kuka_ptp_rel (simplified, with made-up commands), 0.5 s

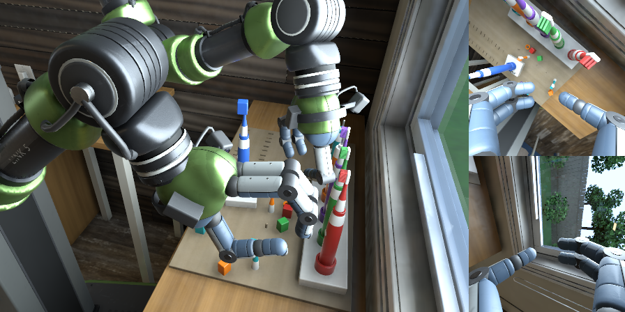R joints 10 -11 141 -1 -105 -3, 501 -300 341, 89 -15 -42, 43 -3 90, 29, tips 0 -24 129, 12 23 131, -12 23 131. L joints -33 26 93 14 -94 147, 534 -77 260, -3 22 -98, 36 -91 -21, 33, tips 0 25 130, 12 -25 131, -12 -25 130. Torso joints 763. Base. Camera 446 -545 623, -4 80 -60, 100 5 1

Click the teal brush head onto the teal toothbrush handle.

R: GRIP(29.7)
L: PTP_REL {A1 -2.83, A2 -8.37, A3 -6.13, A4 2.20, A5 15.47, A6 -2.31}
L: GRIP(33.4)
